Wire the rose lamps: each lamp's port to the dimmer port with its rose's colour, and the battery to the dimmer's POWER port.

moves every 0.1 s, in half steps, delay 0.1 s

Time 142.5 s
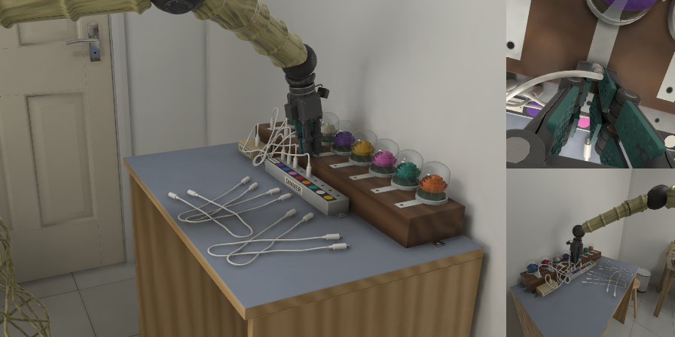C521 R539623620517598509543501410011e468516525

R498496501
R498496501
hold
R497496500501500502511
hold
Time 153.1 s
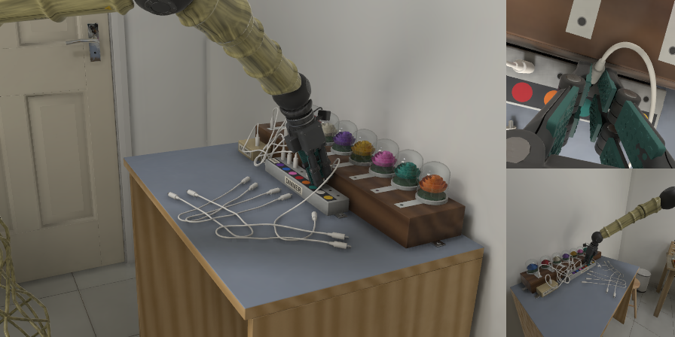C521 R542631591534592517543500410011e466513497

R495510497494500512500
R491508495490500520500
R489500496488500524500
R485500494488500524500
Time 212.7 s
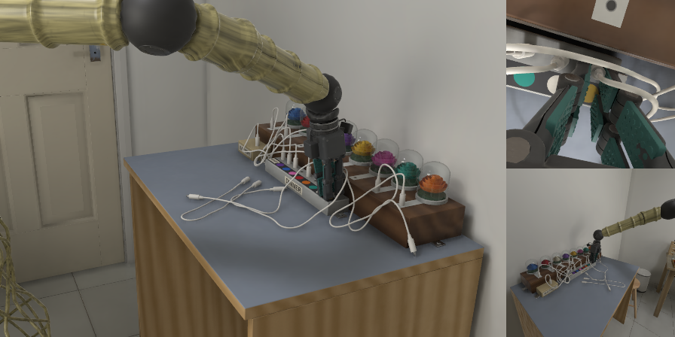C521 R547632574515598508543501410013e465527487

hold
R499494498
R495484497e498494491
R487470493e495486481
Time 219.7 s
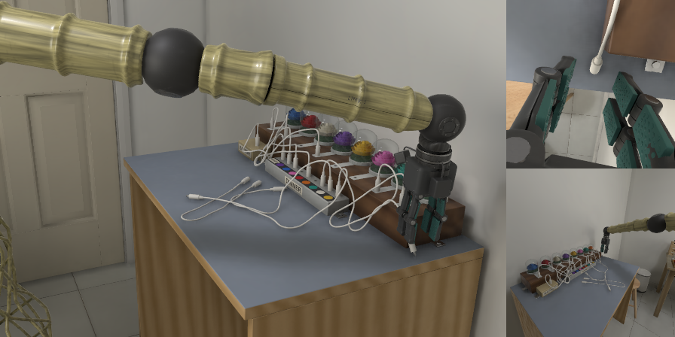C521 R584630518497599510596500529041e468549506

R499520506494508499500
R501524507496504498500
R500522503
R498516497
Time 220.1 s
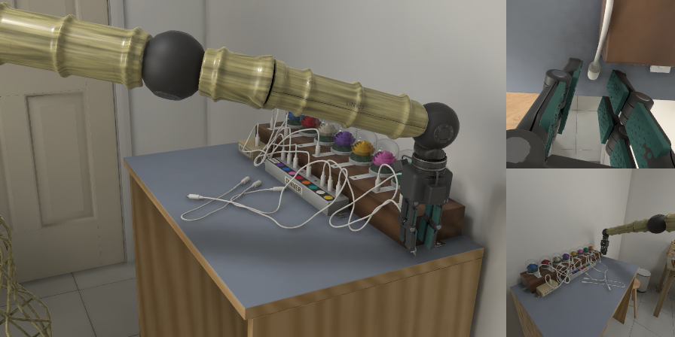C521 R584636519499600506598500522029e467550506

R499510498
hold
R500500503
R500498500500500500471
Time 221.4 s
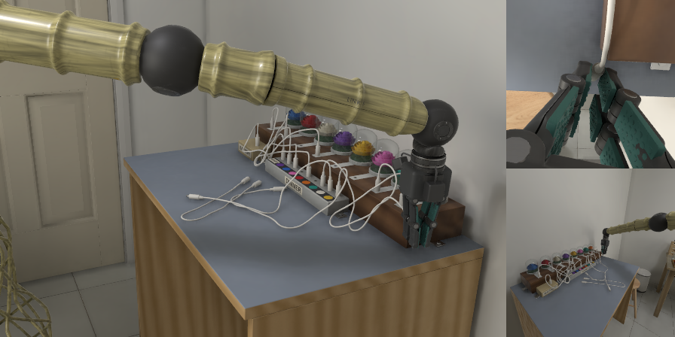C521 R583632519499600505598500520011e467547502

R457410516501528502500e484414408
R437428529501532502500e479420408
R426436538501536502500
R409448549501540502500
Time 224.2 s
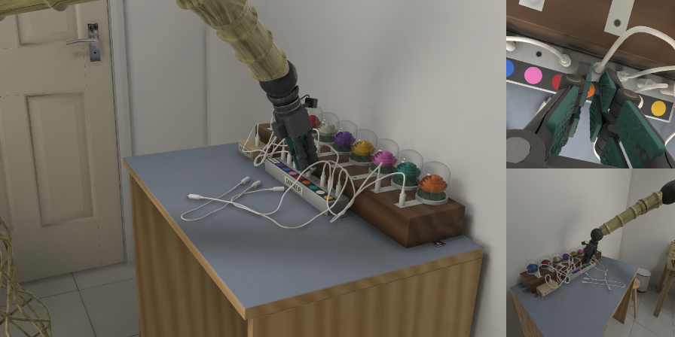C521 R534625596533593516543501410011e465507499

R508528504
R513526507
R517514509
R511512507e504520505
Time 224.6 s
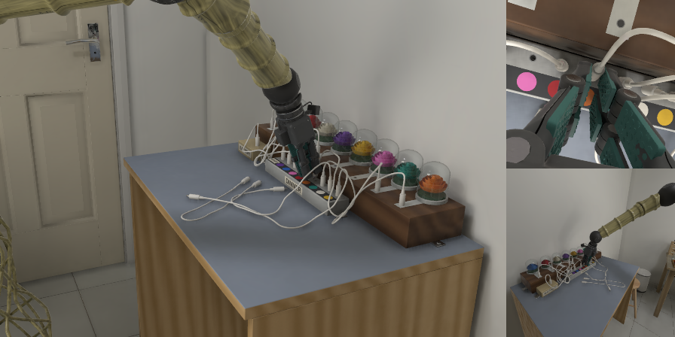C521 R537629597533593516543501410011e466510501

R502516503e503518500
R500514500
R499512498
R498512497495500509500
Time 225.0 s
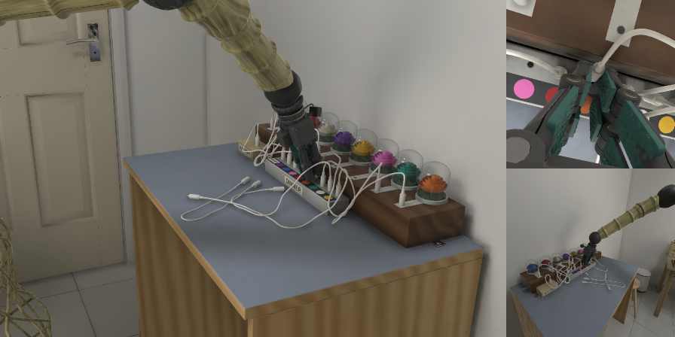C521 R538630598534592517543501410011e467512502

R493510495490500520500
R491506495487500525500
R489500496487500525500
R488502497489500521500
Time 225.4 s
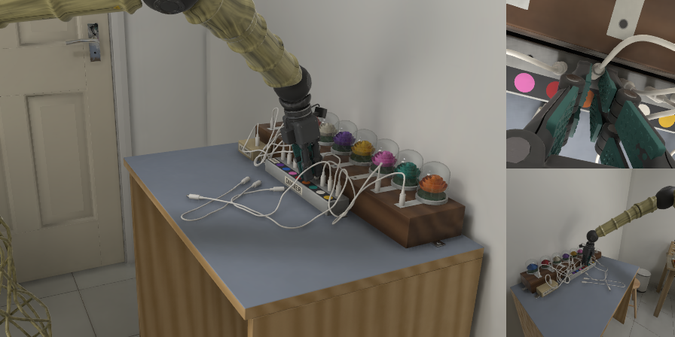C521 R537630597522597511543501410011e467514504

R489502496492500519500
R492504496494498512500
hold
hold
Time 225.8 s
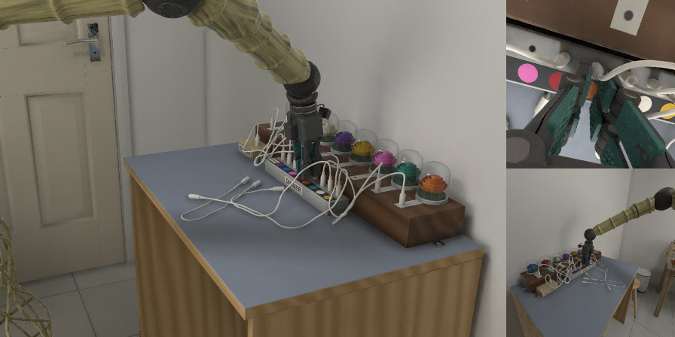C521 R536630597512599507544501410011e468516507

hold
R496512498502502496500
R493518498505500491500e499500486
R493520498505500491500e499502486
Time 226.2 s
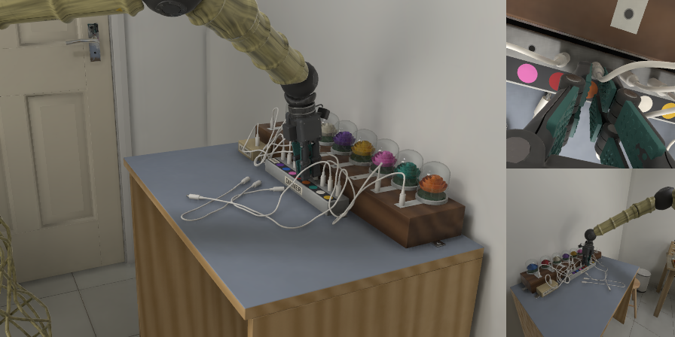C521 R536630597516598508543501410011e468515507

R494522499e502510499
R501522502497500505500e503518510
R505524503495498509500
R502530503
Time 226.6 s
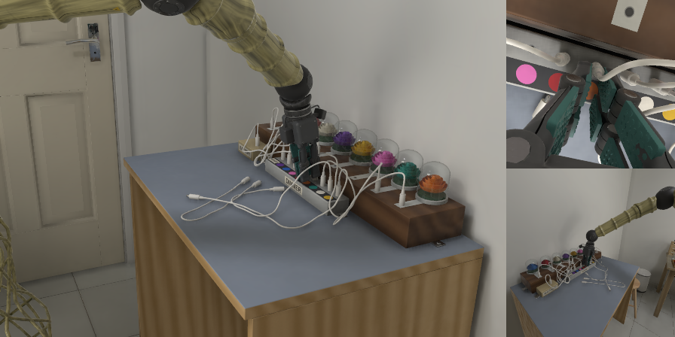C521 R535631597518598509543500410011e467515505

R497532500501500502500
hold
hold
hold
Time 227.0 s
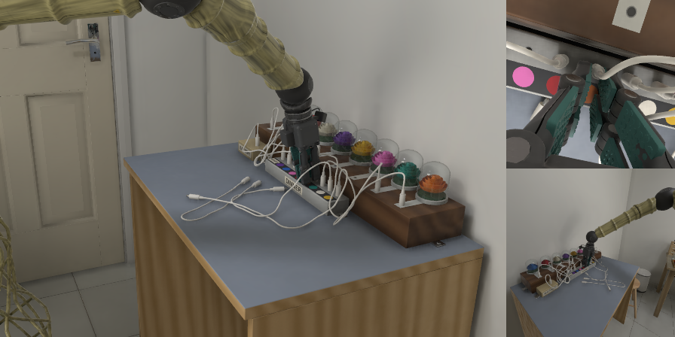C521 R536633597519598510543501410011e468516505

R497510500496500508500
R498496501
R498494501
hold
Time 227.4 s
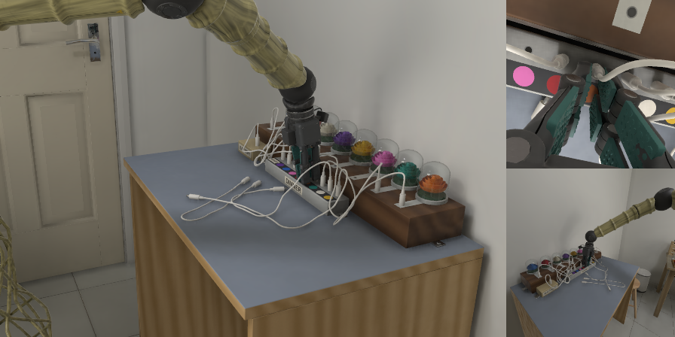C521 R536633597516598508543501410011e468516506

hold
R498494501500500500511
hold
hold
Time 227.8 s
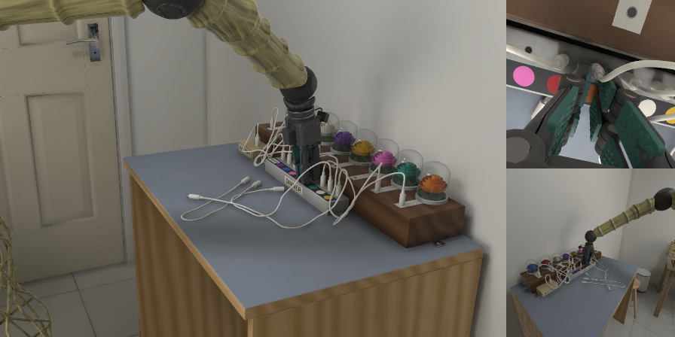C521 R536632597515598508543501410015e468516507

R497498500
R497496500
R496486498
R488470494e496484482
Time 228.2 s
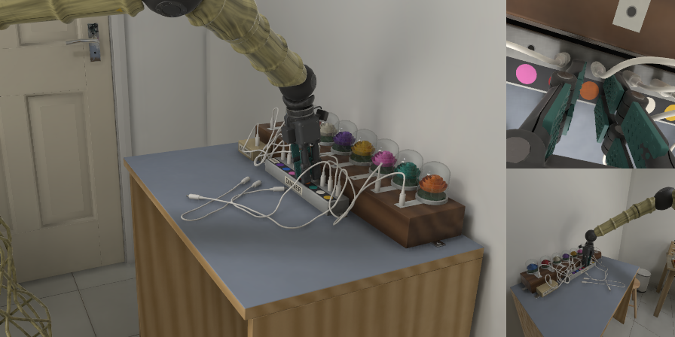C521 R535631597515598508543501410022e468515506

R476456488e492470471
R472454484500492500500e491464469
R475462484498482501500e491476466
R479474483498464501500e492494458
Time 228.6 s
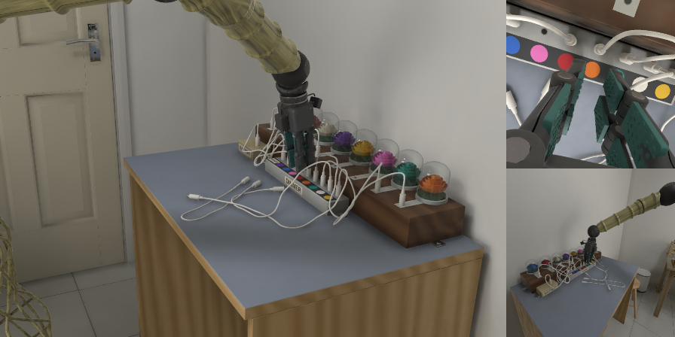C521 R531622594516598509547501412022e466509501

R484478480500440500500e492504451
R484480480501424502500e492514448
R483480485501418502500e494524454
R484486492500416500529e497526467
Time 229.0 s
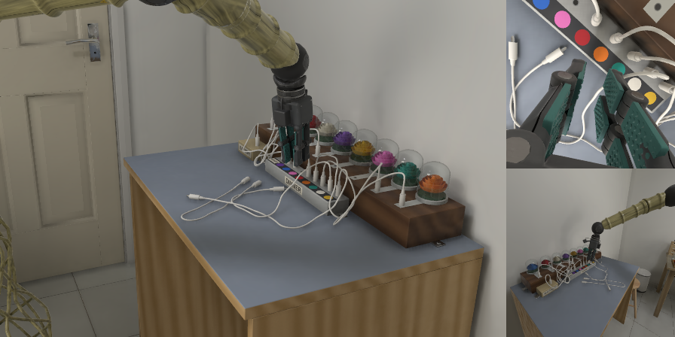C521 R527617590510598515582501442022e464509491

R484492500500414500500e500528480
R484496505498414501500e502528493
R486498511497414500500e505526506
R486500518490416497500e508516527
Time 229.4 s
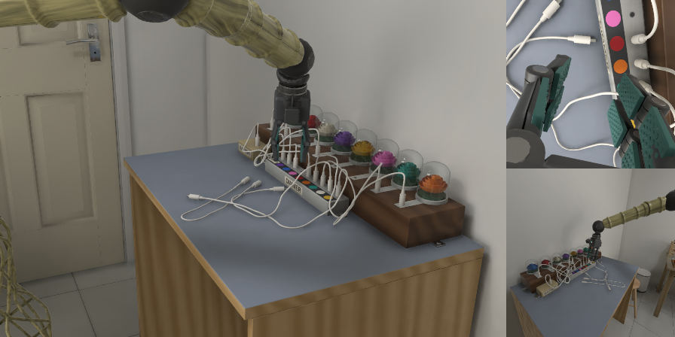C521 R524615590500598518600500496051e464515486

R484500525481414492500e513498556
R483502531475414487500e511482565
R480502533472416481500e508474565
R479502534476416476500e503470553
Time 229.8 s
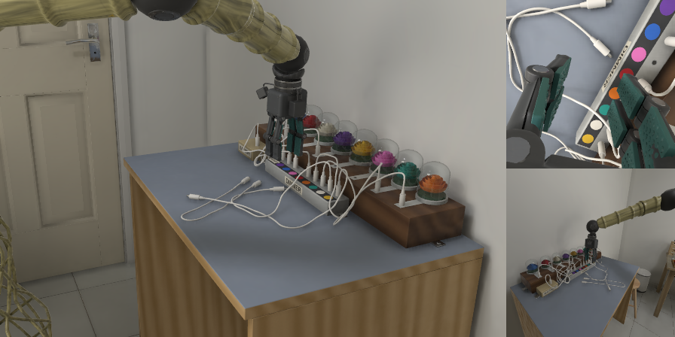C521 R520616596500600501577499563051e466515495

R477506536479416470500e500468543
R474508535485416468500e498470527
R472508535490416467500e496472508
R468510530496416465500e495480491
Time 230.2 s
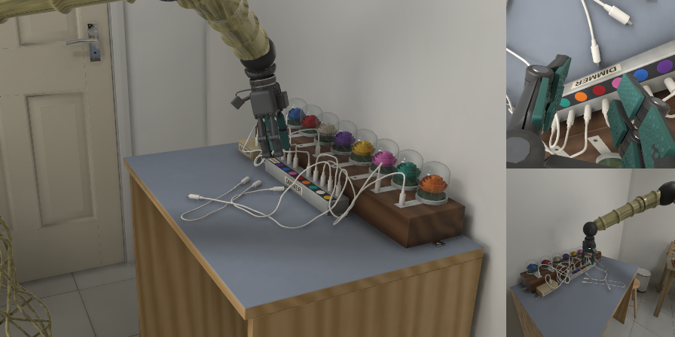C521 R516617602521598494531499595051e466509504

R468512527503416465500e494488469
R467518523510418467500e494502457
R468522520514416469500e494520437
R474524513518420471500e492538422
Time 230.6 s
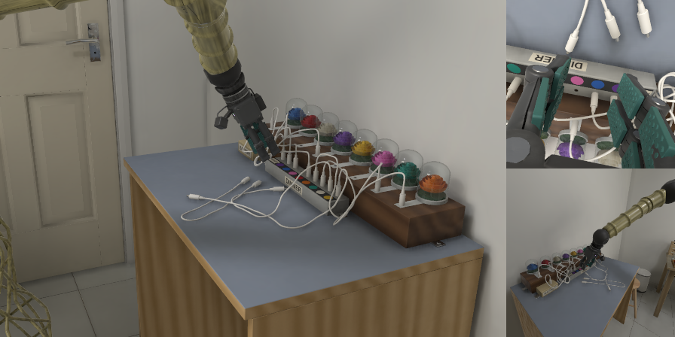C521 R508621610545587520460499592051e465506500

R481524505522430473500e489552412
R487520500522444480500e487556416
R492512496517462486500e488550433
R498506497512480493500e492534461
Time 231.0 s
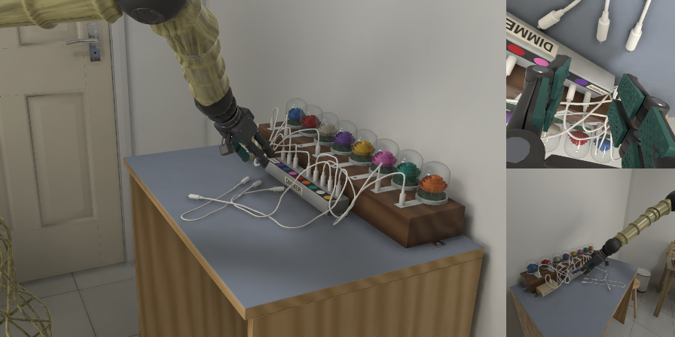C521 R504625611543575550424500565051e463515484

hold
hold
R500500500500500500500
hold
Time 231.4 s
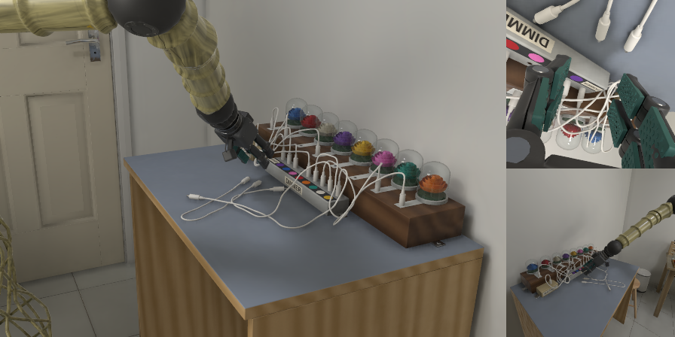C521 R504625611541570558418500558051e462519479

R502512499500496500471
R504532499500490500500
R504546499500490500500
R502546499500492500500
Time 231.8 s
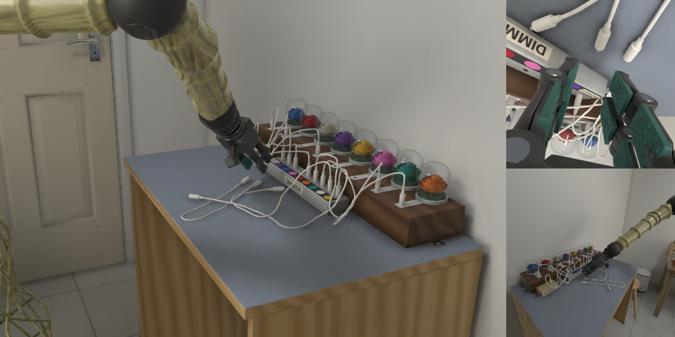C521 R504629610539570559416500555035e462520479

R500536500
R500528500500498500500
R498522501e500524497
R500516500e499524496
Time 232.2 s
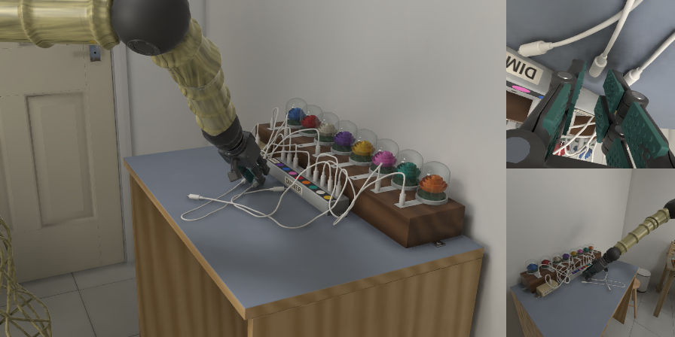C521 R505638610536570561414500551022e463526480

R500512500
hold
hold
hold
R500506500498500501490
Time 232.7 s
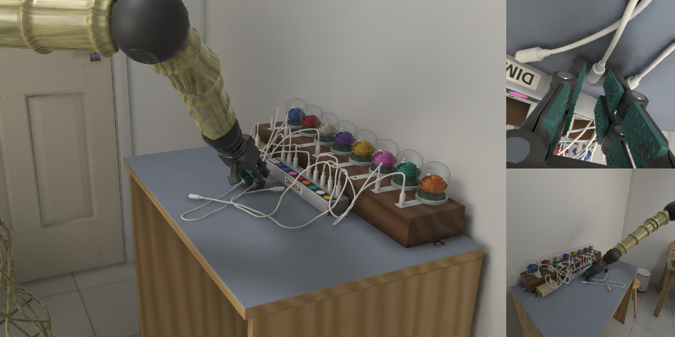C521 R505639610536570561414500551022e463529479

R500506500500500500490
R500504500500500500483
R500504500
hold
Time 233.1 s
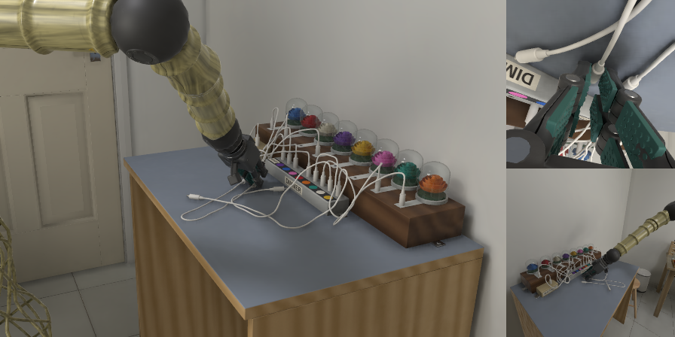C521 R505639610536570561414500551011e463529479

hold
hold
hold
R501498502497500502500
R500490503494502505500
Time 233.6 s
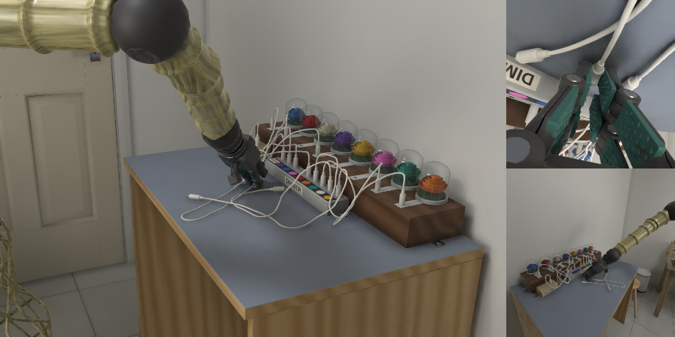C521 R505639610536571561414500551011e463529480

R499478506491506507500
R499466506485514510500
R498462507481534512500
R496462511481556515500
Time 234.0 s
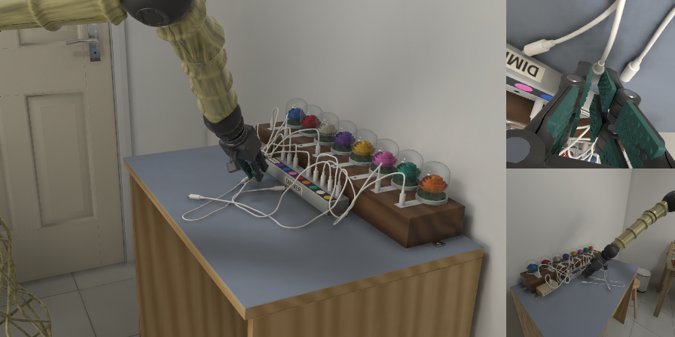C521 R505634611536577552419499558011e465516488

R495462514482568516500e505458568
R499462511485574517500
R500464510489576519500
R503462510490576520500e501478570
